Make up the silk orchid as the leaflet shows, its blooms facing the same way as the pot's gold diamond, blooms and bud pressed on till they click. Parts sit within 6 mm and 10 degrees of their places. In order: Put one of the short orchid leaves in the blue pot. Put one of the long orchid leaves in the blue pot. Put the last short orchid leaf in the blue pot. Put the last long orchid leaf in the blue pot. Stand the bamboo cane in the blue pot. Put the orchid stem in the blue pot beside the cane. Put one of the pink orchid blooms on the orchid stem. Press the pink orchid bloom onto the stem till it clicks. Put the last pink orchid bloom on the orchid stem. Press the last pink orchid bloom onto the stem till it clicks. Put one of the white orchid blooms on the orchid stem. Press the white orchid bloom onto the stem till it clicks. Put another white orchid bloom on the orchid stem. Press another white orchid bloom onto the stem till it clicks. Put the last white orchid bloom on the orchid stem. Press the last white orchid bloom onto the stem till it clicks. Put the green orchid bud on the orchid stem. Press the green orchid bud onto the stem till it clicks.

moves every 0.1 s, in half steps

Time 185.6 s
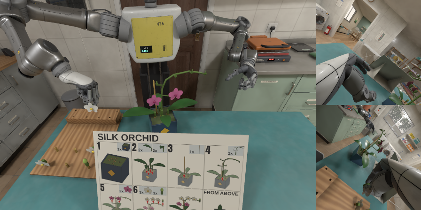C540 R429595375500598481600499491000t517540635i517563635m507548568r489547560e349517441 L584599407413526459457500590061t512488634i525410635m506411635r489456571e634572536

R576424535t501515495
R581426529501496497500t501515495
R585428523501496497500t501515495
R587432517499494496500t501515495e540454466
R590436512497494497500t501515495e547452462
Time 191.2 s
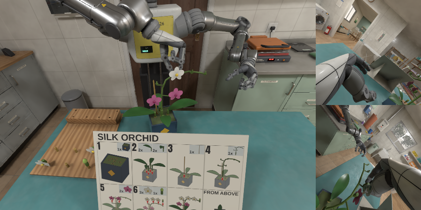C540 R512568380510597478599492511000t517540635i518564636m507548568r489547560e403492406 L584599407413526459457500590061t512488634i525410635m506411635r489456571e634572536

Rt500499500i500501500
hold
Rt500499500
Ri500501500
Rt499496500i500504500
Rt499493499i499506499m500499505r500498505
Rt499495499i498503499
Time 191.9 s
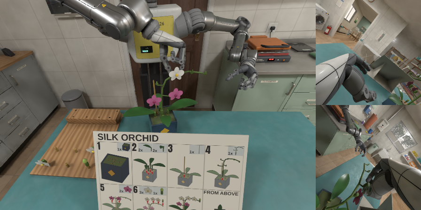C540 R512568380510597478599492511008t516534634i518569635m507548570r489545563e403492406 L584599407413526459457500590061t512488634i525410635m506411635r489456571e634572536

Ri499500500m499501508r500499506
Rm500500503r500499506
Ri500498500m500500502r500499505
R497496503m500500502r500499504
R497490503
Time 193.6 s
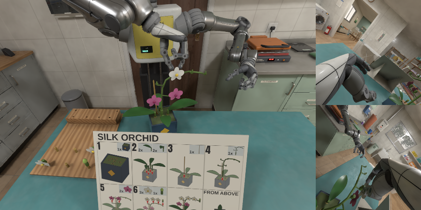C540 R512563381510597478599492511004t516536634i517565635m507547580r489544571e403490407 L584599407413526459457500590061t512488634i525410635m506411635r489456571e634572536

Rt500503500i500496500
Rt500503500i500496500
Rt501503500i501495500
Rt501503500i501495500
Rt501503500i501495500
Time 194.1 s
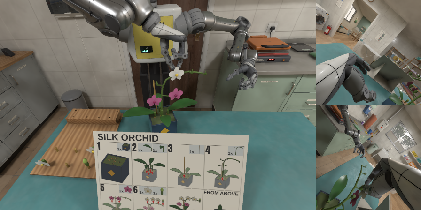C540 R512563380510597478599492511000t517540634i518559636m507547580r489544571e403490407 L584599407413526459457500590061t512488634i525410635m506411635r489456571e634572536

Rt500503501i500496500
Rt500503501
Rt501504500
Rt501504499i501495499
R498500501t501508497i502491497m500500498r500500498
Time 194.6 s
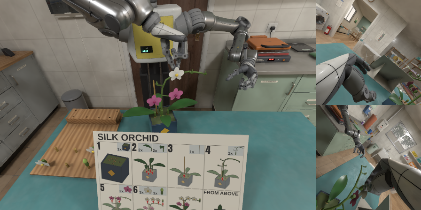C540 R512563380510597478599492511000t517543635i518556636m507547580r489544571e403490407 L584599407413526459457500590061t512488634i525410635m506411635r489456571e634572536

R498502501t501505498i501494498m500500497r500500497
R498504501t501504499i500499500
R498506501m500500499r500500499
R498508501t501504499i500501500m500500501r500500501
R496510501t501508498i501495498
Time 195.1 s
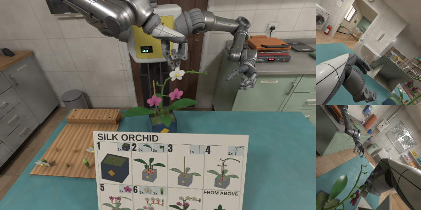C540 R513564380511597478599492511000t517543635i518555636m507547577r489544569e404490406 L584599407413526459457500590061t512488634i525410635m506411635r489456571e634572536

R497510503t501512497i501490497m500500499r500500499
R497514503t500504499i500498499
R496516501500500500500i500499500m499500500r499500500
R496518501t501514495i502486495m500500498r500501499
R496520501t502516495i503483494m500500497r500500497
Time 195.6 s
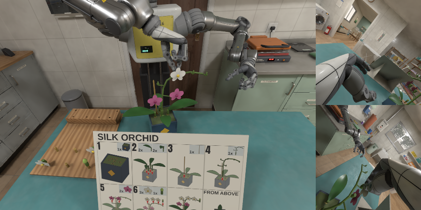C540 R513565380511597477599491511000t518545634i518557636m507547577r489544568e404491406 L584599408413526459457500590061t512488634i525410635m506411635r489456571e634572536

R496498501500500500500t501515495
R496498501t501512496i503485495m500500497r500500497
Rt501507497i502491497m500500497r500501497
Rt500504499i500495499m500501499r500501499
Rt500501500i499499500m500500503r500500503
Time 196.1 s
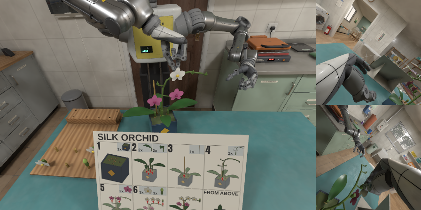C540 R513565380511597477599491511000t517544635i519555636m507547572r489544564e403490406 L584600407413526459457500590061t512488634i525410635m506411635r489456571e634572536

Rt501511497i501490497m500500505r500499504
R497502503t501513495i502486495m500500502r500500502
R495496504t500507497i501492497m500500501r500500501
R491488505t499496499i500504499m500500503r500500503
R473488508501500502500t498489500i498515501m500500505r500499504
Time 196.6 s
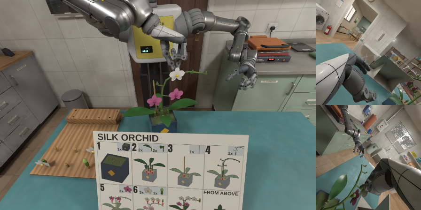C540 R512564380511597477599491511000t517544635i518556636m507547576r489544567e403490407 L584600407413526459457500590061t512488634i525410635m506411635r489456571e634572536

R451492509501502502500t498489500i498512500r500499504
R422502506503504501500i499508500
R401510498503504501500
R390520491503504501500
R388526485501504502500
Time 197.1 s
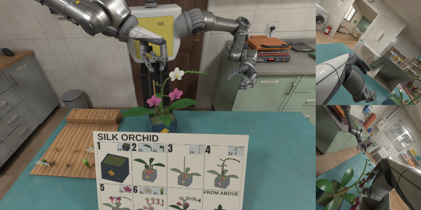C540 R492565380509597478599492508008t516533634i517568635m507547580r489543572e385494414 L584599407413526459457500590061t512488634i525410635m506411635r489456571e634572536

R391532480501504504500
R394534477501504504500
R395538472503504503500
R394540470503504503500
R398542469501504504500
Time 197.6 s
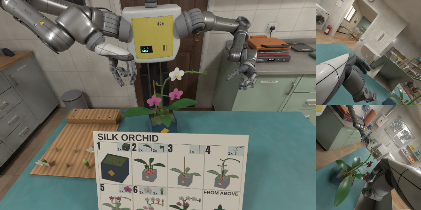C540 R464575373507598479600494504008t516533634i517568635m507547580r489543572e365506423 L584599407413526459457500590061t512488634i525410635m506411635r489456571e634572536

R399544467501504504500
R401546466501504502500
R403548466501504502500
R403552466501504504500
R405552465501504504500
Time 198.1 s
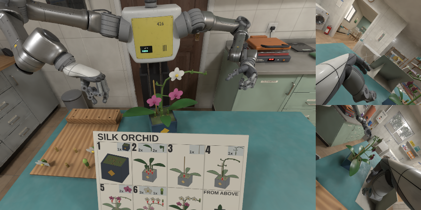C540 R438588364505598480600495501008t516533634i517568635m507547580r489543572e355517431 L584599407413526459457500590061t512488634i525410635m506411635r489456571e634572536

R406552467501504502500
R408554466501504502500e486524509
R408558468501506504500
R408558468
R408560468501504504500
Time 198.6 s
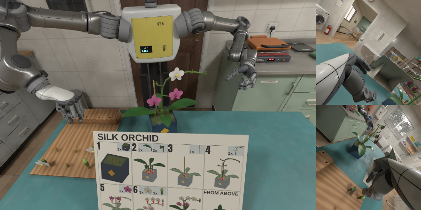C540 R414602355503598481600497497008t516533634i517568635m507547580r489543572e351524433 L584599407413526459457500590061t512488634i525410635m506411635r489456571e634572536

R410560468
R413562471499504503500
R414564473499506503500
R414566475501506504500
R417566478
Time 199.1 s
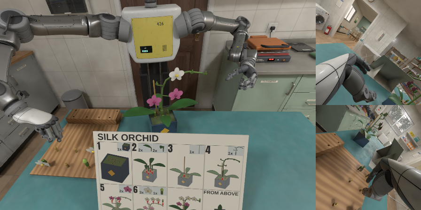C540 R391619347501598483600498493008t516533634i517568635m507547580r489543572e350535430 L584599407413526459457500590061t512488634i525410635m506411635r489456571e634572536

R429560482499502503500
R443552486499502503500
R465536490
R481522493
R495510497
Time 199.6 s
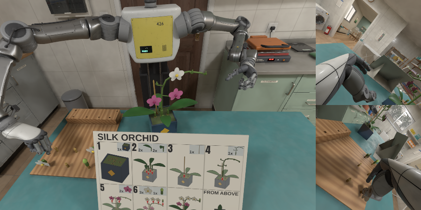C540 R377632343500599483600499492008t516533634i517568635m507547580r489543572e351544426 L584599407413526459457500590061t512488634i525410635m506411635r489456571e634572536

hold
R501498502
hold
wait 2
R503496501
hold
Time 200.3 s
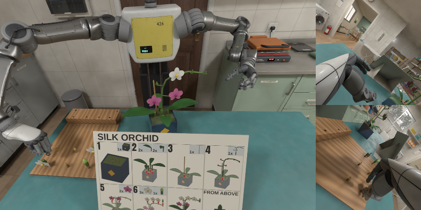C540 R377632343499598483600500492008t516533634i517568635m507547580r489543572e352544426 L584599407413526459457500590061t512488634i525410635m506411635r489456571e634572536

R503498501
hold
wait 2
R501502497502502499500
R503508491
R503518484502502499500e516516476
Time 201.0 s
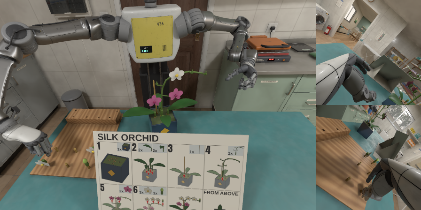C540 R378633341499599484600499491008t516533634i517568635m507547580r489543572e352545424 L584599407413526459457500590061t512488634i525410635m506411635r489456571e634572536

R501522483e517516476
R500518485
R499512490
hold
R500502500
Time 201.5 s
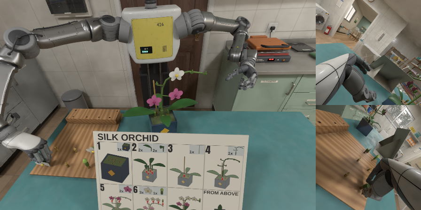C540 R378637338499599484600499491008t516533634i517568635m507547580r489543572e355548420 L584599407413526459457500590061t512488634i525410635m506411635r489456571e634572536

hold
hold
hold
Rt500502500i500499500
Rt501505500i500496500
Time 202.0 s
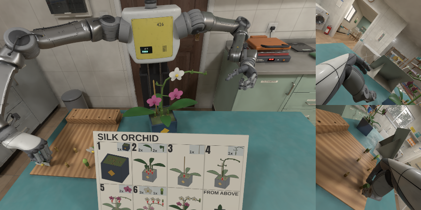C540 R378638338499599484600499491008t516533634i517568635m507547580r489543572e355549420 L584599407413526459457500590061t512488634i525410635m506411635r489456571e634573536

hold
Rt501505500i501495500
Rt500499500i501495500
Rt500499500i501495500
Rt500505499i500497499r500500499
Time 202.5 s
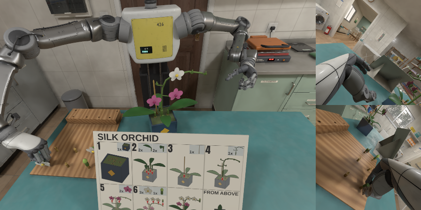C540 R378638338499599484600499491003t516535635i518562636m507547580r489543572e355549420 L584599407413526459457500590061t512488634i525410635m506411635r489456571e634572536

Rt502513496i501493497m500500497r500501497
R501498502t502518494i502489495r500500497
Rt502516495i502488495m500500496r500500497
Rt502515495i502487495m500500497r500500497
Rt501514495m500500497r500500497
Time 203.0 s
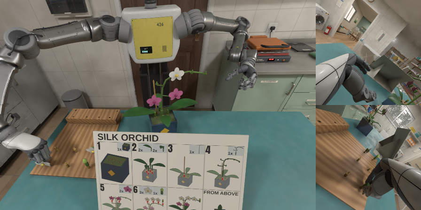C540 R378638338499599484600499491000t517538634i518562635m507547576r489543567e355549420 L584599407413526459457500590061t512488634i525410635m506411635r489456571e634572536

Rt502515495m500500497r500500497
Rt502515495m500500497r500501497
Rt502515496m500500497r500501497
Rt502515496m500500497r500501497
Rt502515495m500500497r500501497
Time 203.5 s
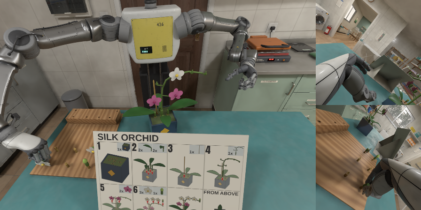C540 R378638338499599484600499491000t516538634i518562635m507548572r489544563e355548420 L584599407413526459457500590061t512488634i525410635m506411635r489456571e634572536

R501496504t502515495m500500497
R501486502
R503474501t502515495m500501498r500502499
R503460503
R506452506
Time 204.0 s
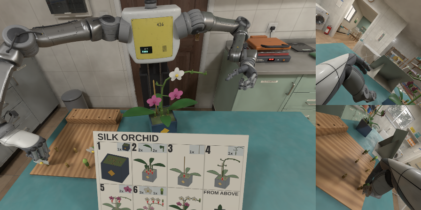C540 R378633338499599484600499491000t517539634i518562635m507549568r489547560e355546421 L584599407413526459457500590061t512488634i525410635m506411635r489456571e634572536

R517448514
R534446523
R554440533499498498500
R570436541
R580436542499498498500
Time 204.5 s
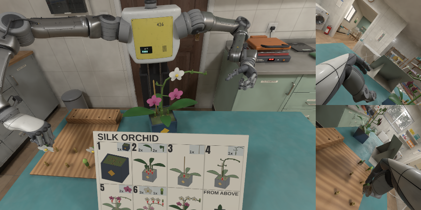C540 R389619344499599483600499491000t517539634i518562635m507549568r489547560e351535428 L584599407413526459457500590061t512488634i525410635m506411635r489456571e634572536

R585436542499496498500
R588438539e502458512
R587440537501496497500
R591442534
R591442534499496498500
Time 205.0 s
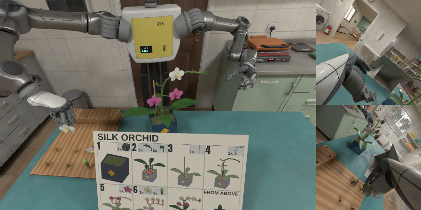C540 R411603353500598483600499494000t517539634i518562635m507549568r489547560e351524432 L584599407413526459457500590061t512488634i525410635m506411635r489456571e634572536

R590442532
R591442530499496498500
R593442527
R594442525499496498500
R593444523499496498500e535462472
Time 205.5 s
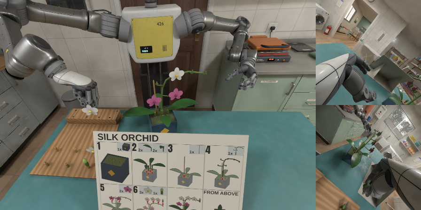C540 R433590360501598482600498496000t517539634i518562635m507549568r489547560e356516429 L584599407413526459457500590061t512488634i525410635m506411635r489456571e634572536

R595444520499496498500
R596444518499496498500
R596446518499496498500
R595448516499496496500
R595448514499496496500
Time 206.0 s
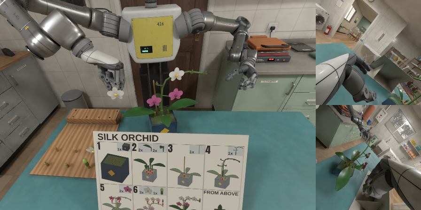C540 R461574364503598481600497500000t517539634i518562635m507549568r489547560e368506421 L584599407413526459457500590061t512488634i525410635m506411635r489456571e634572536

R597448514499496498500
R598450511497496499500
R598452511497496497500
R598454513499494496500
R601458514499494496500
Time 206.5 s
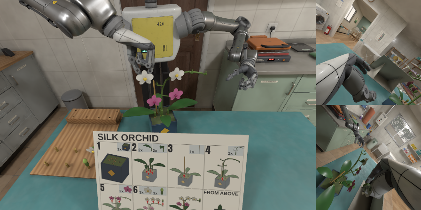C540 R488562367505598481600496504000t517539634i518562635m507549568r489547560e386496412 L584600407413526459457500590061t512488634i525410635m506411635r489456571e634572536

R601466514497494497500e582466474
R601470521497494497500e583468478
R601478529497494497500e584476480
R596492539497494497500e578484482
R590502547497494497500
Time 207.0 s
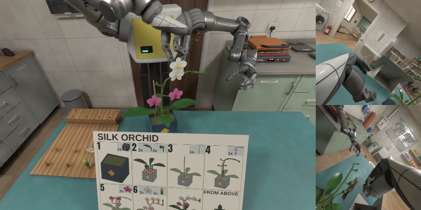C540 R515556373507598479599495510000t517539634i518562635m507549568r489547560e408489406 L584600407413526459457500590061t512488634i525410635m506411635r489456571e634572536

R570512549497494497500
R549518549
R527518538499496496500
R512514525
R504508511
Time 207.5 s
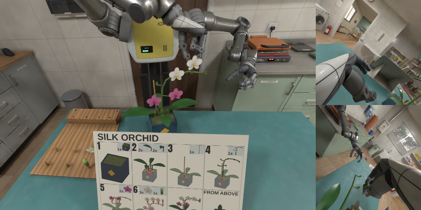C540 R528560383510597478599493514000t517539634i518562635m507549568r489547560e418486405 L584600408413526459457500590061t512488634i525410635m506411635r489456571e634573536

R499502504
hold
hold
hold
hold
R494498502
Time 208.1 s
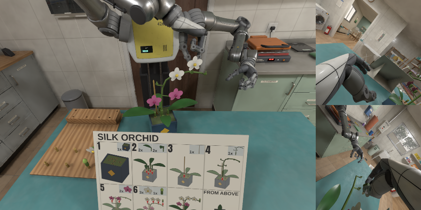C540 R528560383510597478599493514000t517539634i518562635m507549568r489547560e418486405 L584599407413526459457500590061t512488634i525410635m506411635r489456571e634572536

hold
R494498502
hold
hold
hold
R499500503498500501500
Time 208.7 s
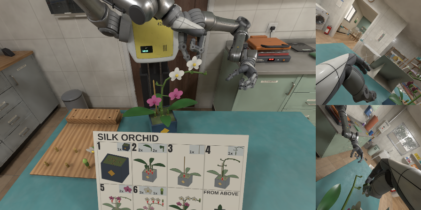C540 R528560383510597478599493514000t517539634i518562635m507549568r489547560e418486405 L584599407413526459457500590061t512488634i525410635m506411635r489456571e634572536

R499504503499500503500
R499506503499500504500
R499508503499500504500
R499508503499500504500
R499508503
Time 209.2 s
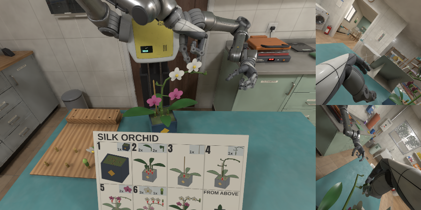C540 R528563383507597478599497514000t517539634i518562635m507549568r489547560e420485406 L584600407413526459457500590061t512488634i525410635m506411635r489456571e634572536

R497506503
R497506503
R497504503
R497506503
R497506503
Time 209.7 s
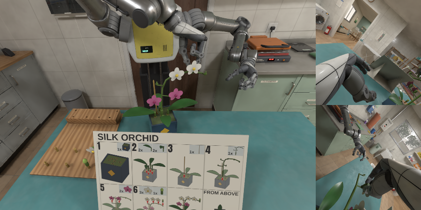C540 R528565383506597478599497514000t517539634i518562635m507549568r489547560e421486405 L584599407413526459457500590061t512488634i525410635m506411635r489456571e634572536

R497506503
R499504503
R497504503
R496504501
R496504501
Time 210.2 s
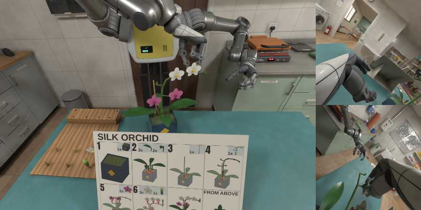C540 R528566383506597478599497514000t517539634i518562635m507549568r489547560e421486405 L584599407413526459457500590061t512488634i525410635m506411635r489456571e634572536

hold
R497502503
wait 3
Rt502507498i501494498
Rt500499500i500499500
Ri500501500
Rt500499500
Rt500499500
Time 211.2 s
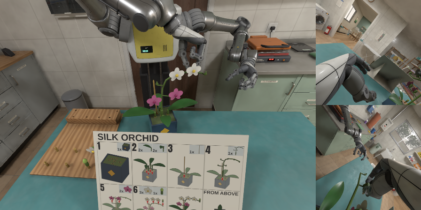C540 R528567383506597478599497514003t516537634i518564635m507549568r489547560e421487404 L584599407413526459457500590061t512488634i525410635m506411635r489456571e634572536

Rt500499500i500501500
Rt499496500i499503500
Ri499504500
Ri500502500m500500502r500499502
Ri500501500m500501504r500497506
Rm500499507r500497507
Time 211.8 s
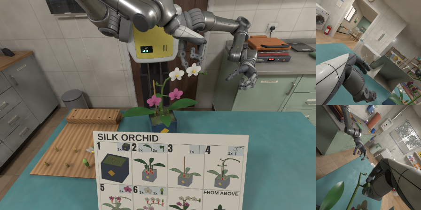C540 R528567383506597478599497514008t516533634i517568635m507549571r489545564e421487404 L584599407413526459457500590061t512488634i525410635m506411635r489456571e634572536

Rm500497506r500498507
R499494503m500499506r500499505
R499488503i499500500m499500505r500500504
R499482503m499500502
R497480503m500500502
